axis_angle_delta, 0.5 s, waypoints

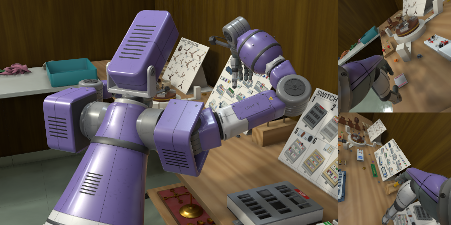R 497 -226 309, 0 0 -100, 100 0 0, 96, tips 15 -12 123, 21 106 124, 4 106 125, -13 107 122. L 715 268 31, 0 0 -100, -69 -72 0, 19, tips 16 -23 106, 17 -71 106, 6 -44 72, -10 -40 64. Base. Camera -880 -579 696, 86 39 -34, 41 -91 -3

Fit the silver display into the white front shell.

right position: 0.0 0.0 0.0
left position: 1.2 0.0 -3.1; rotation: -0.96 0.29 0.00 0.5; gripper: 2.8; thumb: -0.1 0.6 0.0; index: -0.1 -0.6 0.1; middle: 0.0 0.0 0.3; ring: 0.0 0.0 0.2
base: 0.0 0.0 0.0
